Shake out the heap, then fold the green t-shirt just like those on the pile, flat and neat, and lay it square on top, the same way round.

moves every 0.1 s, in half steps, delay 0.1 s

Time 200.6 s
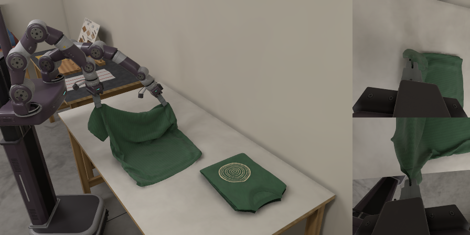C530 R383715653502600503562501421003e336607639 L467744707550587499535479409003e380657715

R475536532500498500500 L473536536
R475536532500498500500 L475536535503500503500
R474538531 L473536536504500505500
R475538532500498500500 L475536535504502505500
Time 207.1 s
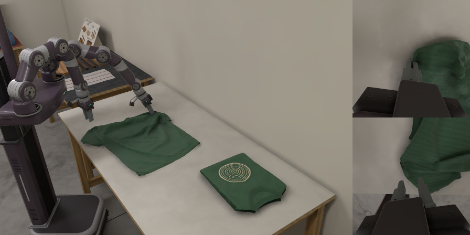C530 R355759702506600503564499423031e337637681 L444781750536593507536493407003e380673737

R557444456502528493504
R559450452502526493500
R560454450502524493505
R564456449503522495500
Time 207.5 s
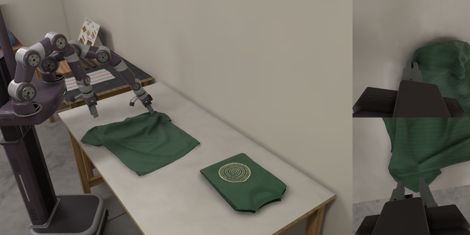C530 R366749693510599504550498414036e341628670 L444781749536593507536493407003e380673737

R565460446503522495500
R566462445500520494500
R565464446500518494500
R566464448502518496503
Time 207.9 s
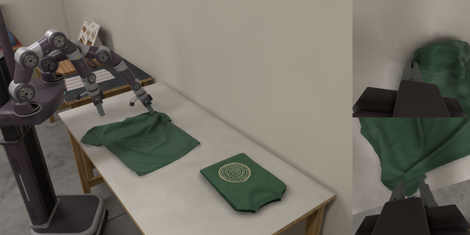C530 R382741681514599504535499406039e345623660 L444781749536593507536493407003e380673737

R566466445502516496500
R568468444500516494500
R568470444500516494500
R568470444500516494500
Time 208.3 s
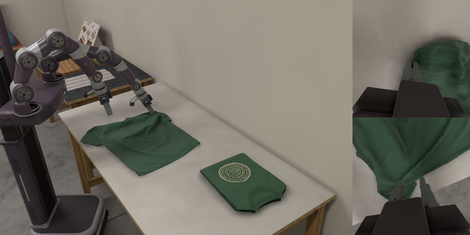C530 R395735671517598504525499403039e349621651 L444781749536593507536493407003e380673737

R566470442502514496500
R568470444502514496500
R563474448500514494500
R538484467
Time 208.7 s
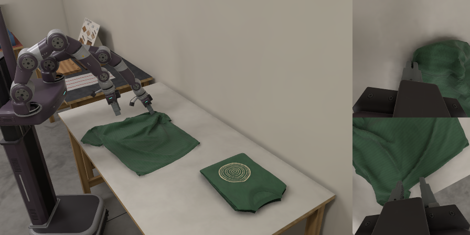C530 R409729659520598503515500401039e353620644 L444781749536593507536493407003e380673737

R512492487
L497498500
hold
hold
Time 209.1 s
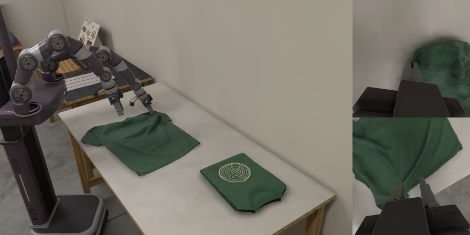C530 R411728658521598503514500401039e354620643 L444781749536593507536493407003e380673737

hold
B500499501
L499498498 B501498502
B502498503
B502497504
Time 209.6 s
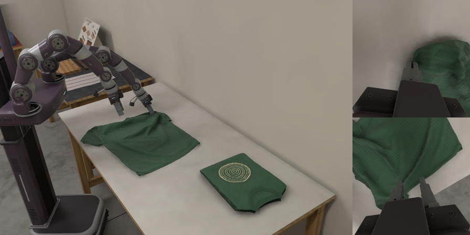C530 R411728658521598503515500401039e354620643 L444781749536593507537493407003e380673737

L499498498500502500500 B502496505
L499498496 B502495505
L499496496502502499500 B503495506
L499498496502504499500 B503495507
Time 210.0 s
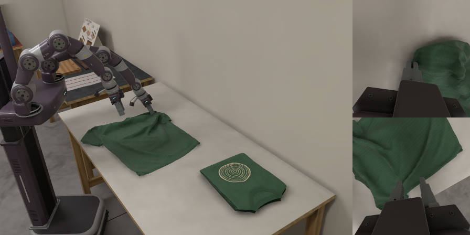C530 R413729658521598503516500401039e356620642 L444781749536593507537493407003e380673736

L499498496500504500500 B504494508
L500498497 B504493508
L499498496500504500500 B504492509
L498498494500504500500 B505492510
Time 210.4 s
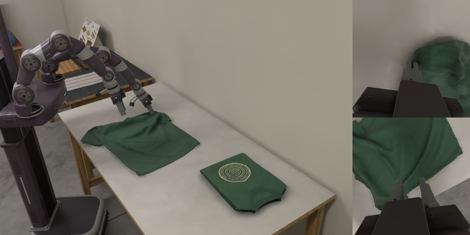C530 R415729658521598504518500402039e358620641 L444781750537593507537493407003e380673735

L499496496500504500500 B505491510
L500498494500504500500 B505491511
L500498494500504500500 B506490512
L500498494500504500500 B506490513
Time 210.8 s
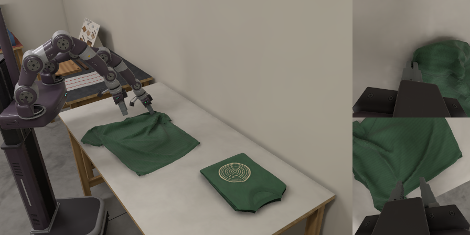C530 R417729658521598504522500402039e362620639 L444781749537593507537493407003e380673734

L500498494500506500500 B506489513
L499498493502506499500 B507489513
L499496493502506499500 B507488514
L502498493500506500500 B507488515
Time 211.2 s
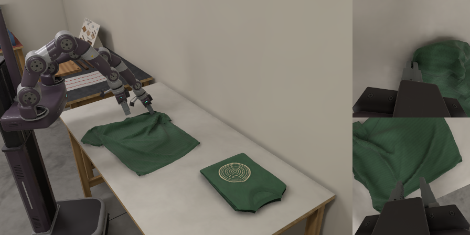C530 R421728659521598505525500403039e366620637 L444781749537593507537493407003e380673732

L501498492500506500500 B507487515
L499498493500506500500 B508487515
L501498492500506500500 B508487516
L501498492500506500500 B508487517
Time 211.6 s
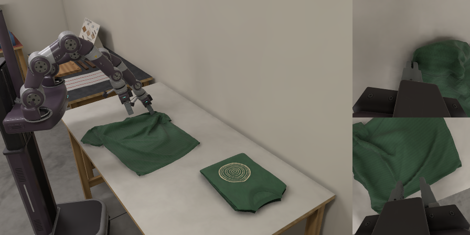C530 R424728659521598506530500405039e371620635 L444781749537593507537493407003e380674731

L501498492500506500500 B508486517
L501498492500506500500 B508486517
L501498492500506500500 B508486517
L501498492500508500500 B508486518
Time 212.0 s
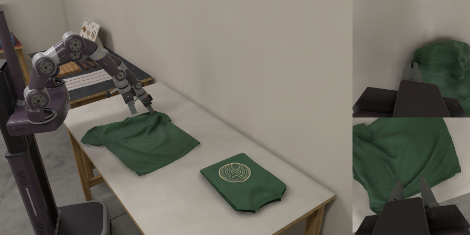C530 R429729660520598507535500406039e376620633 L444781750537593507537492407003e381675729

L501498492500508500500 B509485518
L501498492500506500500 B509485518
L501498492500506500500 B509485518
L501498492502508499500 B509485518
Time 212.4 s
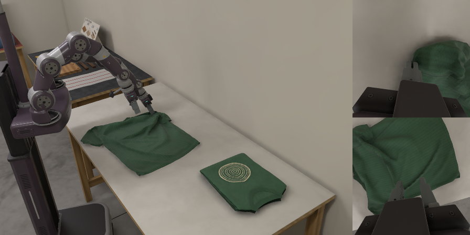C530 R433729661520598508540500408039e382620632 L444781750537593507537492407003e381675727

L501498492502508499500 B509485518
L502498490500506500500 B508485518
L501498492500506500500 B508485518
L499496490500508500500 B509485518
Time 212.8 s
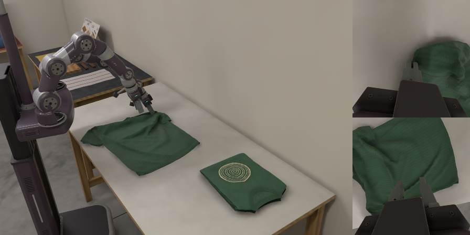C530 R437729662519598509545500411039e388620630 L444781750537593507537492407003e381676724

L501496492500508500500 B509485518
L502500490500506500500 B509485518
L502500490500506500500 B509485518
L501498492500508500500 B508486518
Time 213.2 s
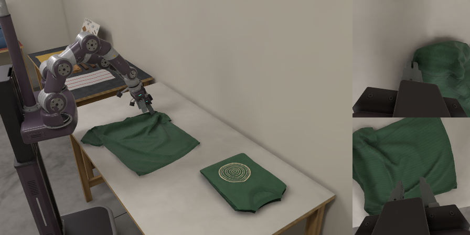C530 R441729664519598510550500413039e394620629 L444781750537593507537492407003e382676722

L501498492500508500500 B508486518
L499496493502506499500 B508486517
L501496492502506499500 B508486516
L501498492501506502500 B508486516
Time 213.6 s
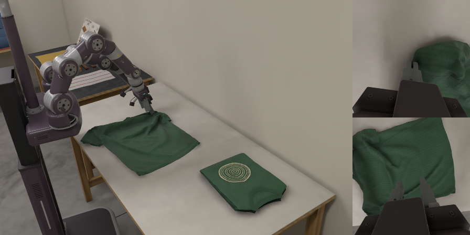C530 R446728666518598511555500416039e400620628 L444781750537593507537492407003e383676720

L501500492501506502500 B508487516
L501500492500506500500 B508487516
L499498493500506500500 B507488515
L499498493500506500500 B507488515
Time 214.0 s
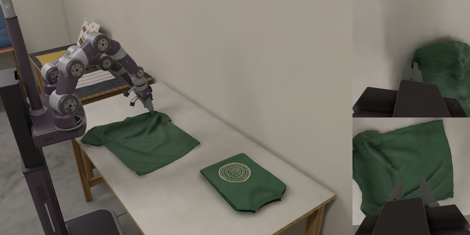C530 R449729667518598512558500419039e405620628 L444781750537593507537493407003e384677718

L501498492500504500500 B507488514
L502498493500504500500 B506489514
L502498493500506500500 B506489513
L499498493 B506490512
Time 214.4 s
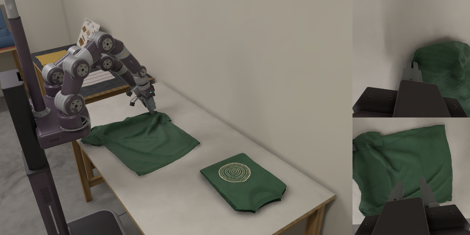C530 R452729669517598513562500421039e410620628 L444781750536593507537493408003e385677717

L499498493500504500500 B506490512
L500498494500504500500 B505491511
L500498494500504500500 B505491510
L499498493502504499500 B505492510
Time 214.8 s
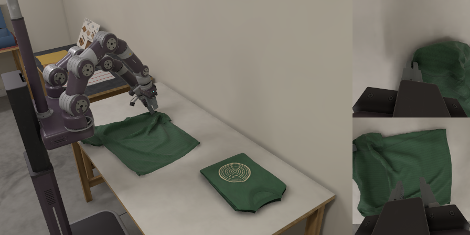C530 R454729671516598513564500424039e414620628 L444781750536593507537492408003e386677716

L500498494502504499500 B504493509
L500496497500504500500 B504493508
L499498496 B504494508
L500498494500502500500 B503494507
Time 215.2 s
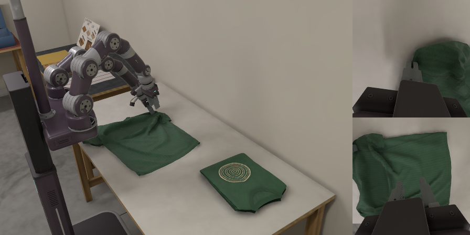C530 R456728672516598514566500425039e417620628 L444781750537593507537492407003e386677715

B503495506
L499496496502502499500 B503496505
B502497504
L499498498500502500500 B501497503
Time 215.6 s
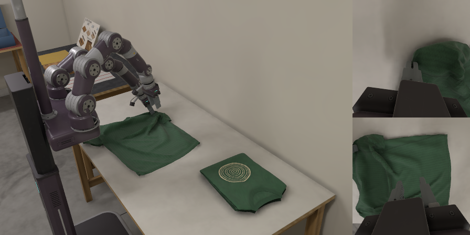C530 R458729673516598514568500427039e418620628 L444781750537593507537492408003e386677714

B501497503
hold
B501499501
L499500498
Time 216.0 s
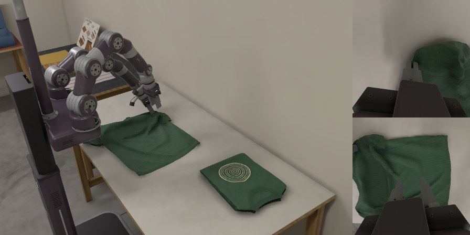C530 R458728673516598514568500427039e419620628 L444780750537593507537492408003e387677714

hold
hold
hold
R523510490
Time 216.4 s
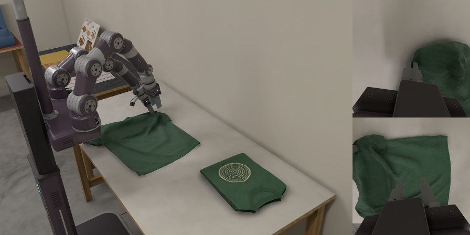C530 R458729673516598514568500427039e419620628 L444781751537593507537492408003e387677714

R548524482502502499500
R559532480
R558532481500502497500
R555530481
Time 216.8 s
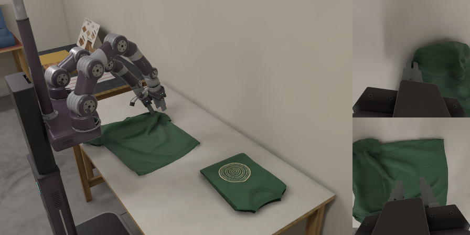C530 R470735670516598514568500426039e427626628 L444781751537593507537492408003e387677714

R554530480500502497500
R554532480
R555534481500502497500
R554536482502504496500
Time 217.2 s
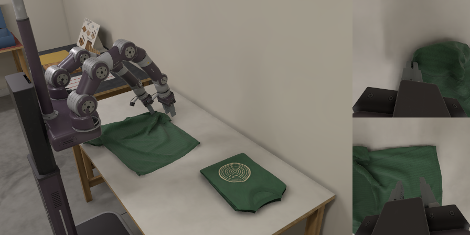C530 R480741666517597514567499426039e435634628 L444781750537593507537492408003e387677714

R552538484
R551538482500502497500
R551540482499502496500
R548542485
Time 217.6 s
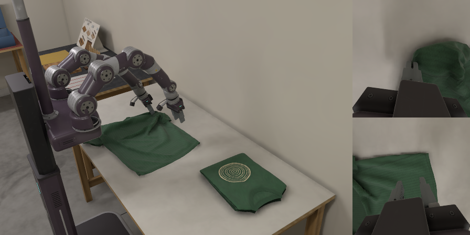C530 R492750663519597514565498424039e443644627 L444781750537593507537492408003e387677714

R546544486502504496500
R545546487502504496500
R542550490502504496500
R537552494
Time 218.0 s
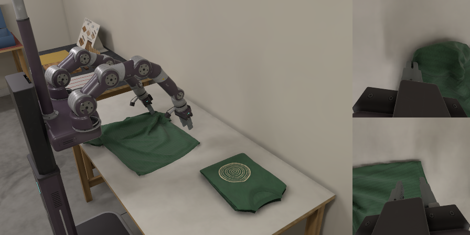C530 R502760660521597514564497423039e449656626 L444781750537593507537492408003e387677714

R534556494502502496500
R530558498
R521560500500502497500
R517562501
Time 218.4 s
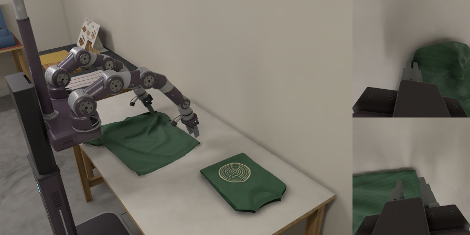C530 R509773660523596514563497422039e453671626 L444781750537593507537492408003e387677714

R513558502
R506536500
hold
hold
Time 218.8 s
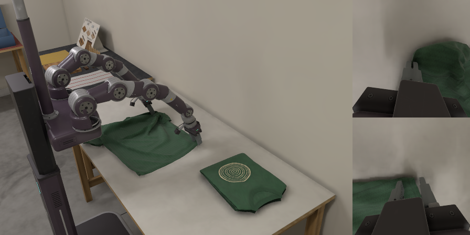C530 R512783660523596514562496422039e453681626 L444781750537593507537492408003e387677714

hold
hold
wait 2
R498498501
hold
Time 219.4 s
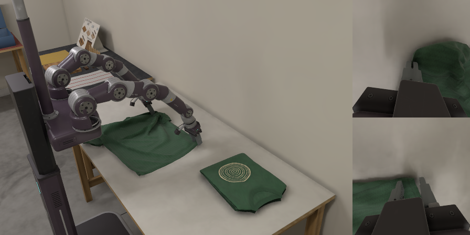C530 R512783660524596514562496422039e453681626 L444781750537593507537492408003e387677714

hold
hold
R497500497504498502500
R497502497508498506500
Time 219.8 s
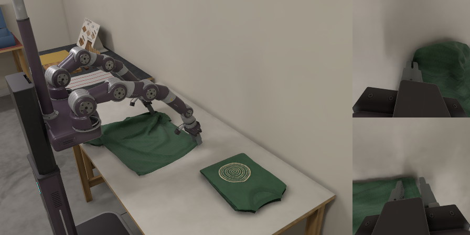C530 R512784660523596515563498422039e453681625 L444781750537593507537492408003e387677714

R499504498509498508500
R500502500508496506500
R499500498505498503500
hold
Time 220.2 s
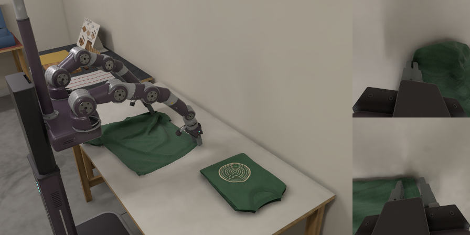C530 R512785660518596521564505423039e455683623 L444781750537593507537492408003e387677714

hold
hold
R499500498
R500502500
R498502501
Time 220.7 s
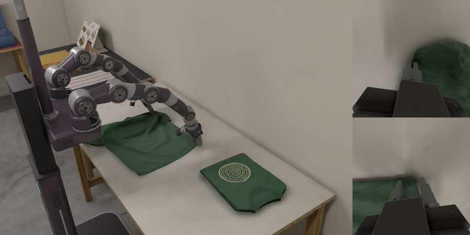C530 R512785660518596521564505423039e455684623 L444781750537593507537492408003e387677714

R497502500
R499502498
R499502498500500500492
hold
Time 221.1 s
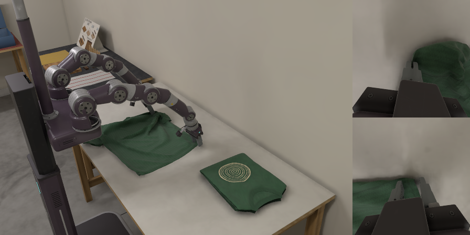C530 R512785661518596521564505423037e454685623 L444781750537593507537492408003e387677714

hold
R499504498
hold
R496502498
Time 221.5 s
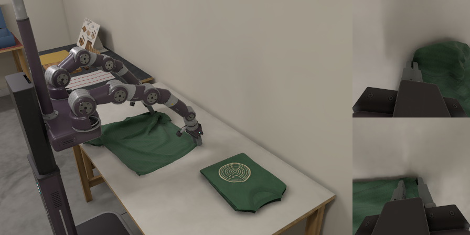C530 R512785661518596521564505423031e454685623 L444781750537593507537492408003e387677714

hold
hold
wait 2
R499504498
hold
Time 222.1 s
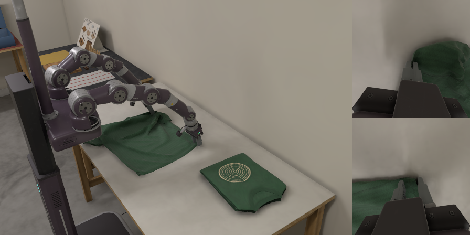C530 R512785661518596521564505423031e454685623 L444781750537593507537492408003e387677714

hold
R497502497
hold
R497504500
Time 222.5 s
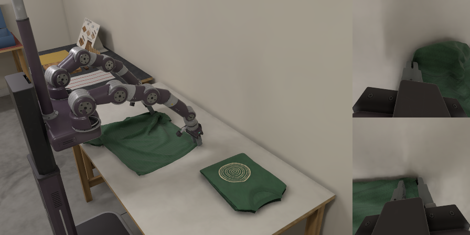C530 R512785661518596521564505423031e455685623 L444781750537593507537492408003e387677714

hold
R497502497
hold
hold
hold
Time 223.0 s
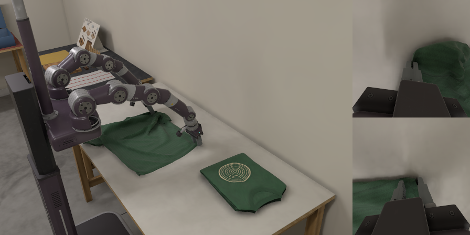C530 R512785661518596521564505423031e455685623 L444781750537593507537492408003e387677714

hold
R497504500
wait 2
R497502497
hold
R499504498
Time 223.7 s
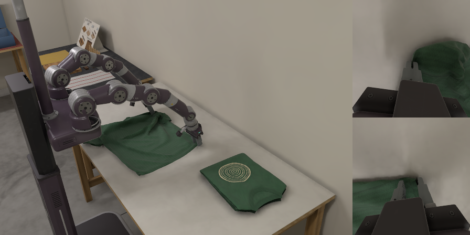C530 R512785661518596521564505423031e454685623 L444781750537593507537492408003e387677714

hold
hold
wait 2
R497502497
hold
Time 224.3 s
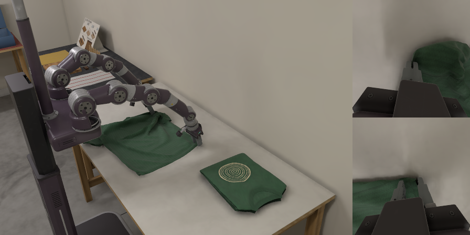C530 R512785661518596521564505423031e455685623 L444781750537593507537492408003e387677714

hold
hold
R497504500
hold
R497502497
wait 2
R496504498
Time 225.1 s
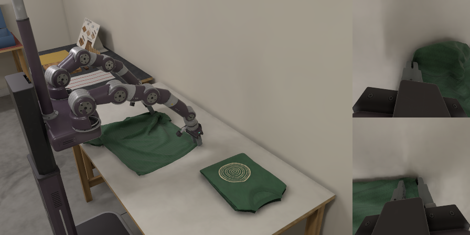C530 R512785661518596521564505423031e455685623 L444781750537593507537492408003e387677714

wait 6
R497502497
hold
R499504498500500500492
hold
hold
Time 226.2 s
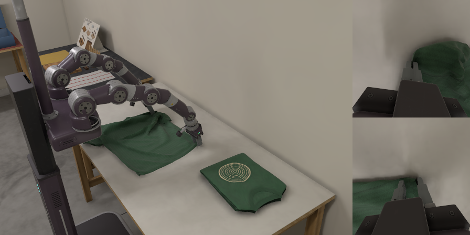C530 R512785661518596522564505423023e454686623 L444781750537593507537492408003e387677714

R497504497
R497504497500500500492
hold
R497504497499500498494
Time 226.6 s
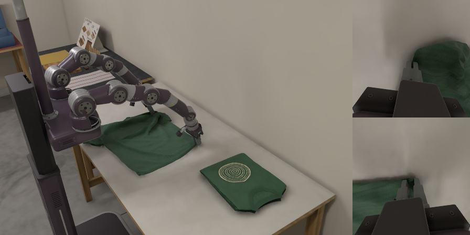C530 R512785661518596522564506423016e455686623 L444781750537593507537492408003e387677714

hold
R496504495498498501497
hold
R497504497500500500500
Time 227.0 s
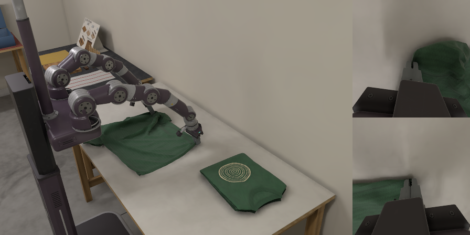C530 R512785661517596522564506424005e455686623 L444781750537593507537492408003e387677714

hold
hold
hold
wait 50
R499496496497502497497
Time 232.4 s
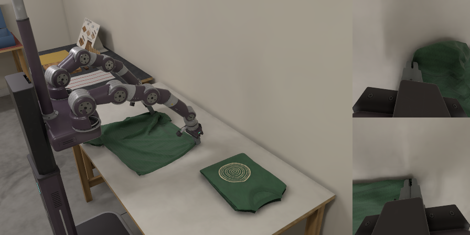C530 R512785661518596522564506423005e455685623 L444781750537593507537492408003e387677714

R498492494495502494500
R496490493493502492500
R498486494495502491500
R496484495495502491500
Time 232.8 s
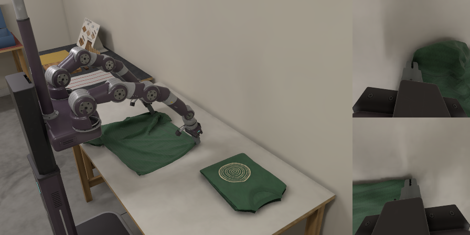C530 R512784660523596518563500422003e454681624 L444781750537593507537492408003e387677714

R497484497493502492500
R497490497496502495500
hold
hold
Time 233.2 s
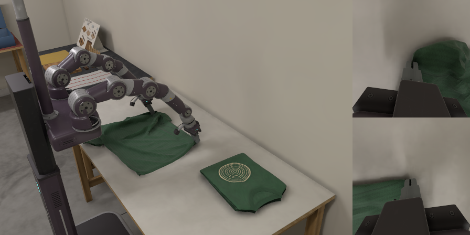C530 R512782660526595515562495421003e453678626 L444781750537593507537492408003e387677714

hold
R502498496
R503498492
R504498489
R504496489
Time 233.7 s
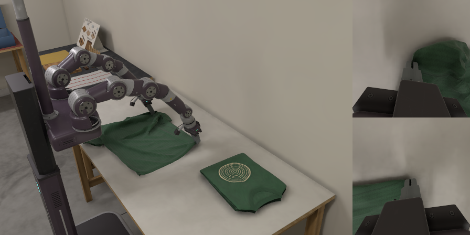C530 R513782658526595515562496421003e454678625 L444781750537593507537492408003e387677714

R504496489
R504498486
R504498486
R505498488
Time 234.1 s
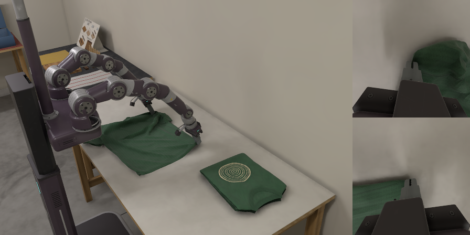C530 R514782656526595515562496422003e454678624 L444781750537593507537492408003e387677714

R505498488
R504498489
R504498489
R504498486
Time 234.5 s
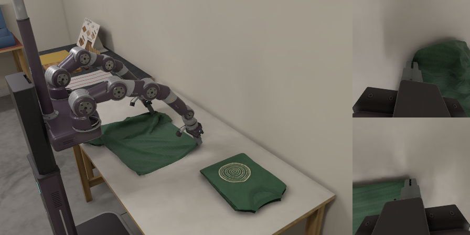C530 R515782654526595515562496421003e455678622 L444781750537593507537492408003e387677714

R504498486
R505498488
R505498488
R505496488
